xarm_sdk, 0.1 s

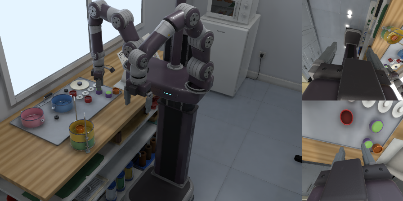R 49 -452 120, 0 1 -100, -89 -45 0, 52. L 409 57 387, 0 0 -100, 0 -100 0, 94. Base. Camera 1352 652 1174, -72 -41 -56, -51 86 4
right.set_servo_cartesian([49.2, -451.8, 120.0, -179.7, 0.4, -62.9])
right.set_gripper_position(474)
left.set_servo_cartesian([409.0, 57.4, 386.8, -180.0, 0.2, 0.0])
left.set_gripper_position(850)
base.move(0.0, 0.0, 0.0)

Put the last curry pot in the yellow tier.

right.set_servo_cartesian([-10.0, -451.0, 106.2, -180.2, 0.6, -54.5])
left.set_servo_cartesian([409.2, 56.9, 387.1, -180.0, 0.1, 0.0])
base.move(0.1, 0.0, 0.0)
